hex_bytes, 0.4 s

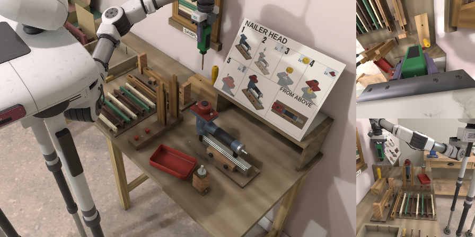R 110 753 1235, 1 100 -2, 74 0 68, 42. Base. Camera 1110, 0 70 71, 100 0 0

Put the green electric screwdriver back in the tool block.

A5BA3DA9F800800800B5C800800800
